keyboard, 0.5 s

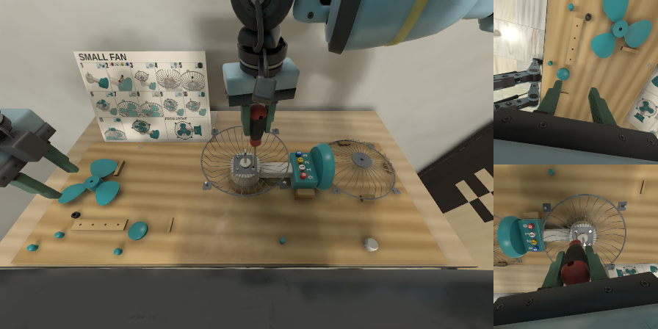R 20 253 273, -1 100 -1, -98 -1 -22, 33. L -352 289 169, 0 100 -1, 1 1 100, 46. Base. Head 0 55. Camera 515, 0 82 58, 100 0 0

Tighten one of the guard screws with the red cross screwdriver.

R> d1 w2 q62 x33
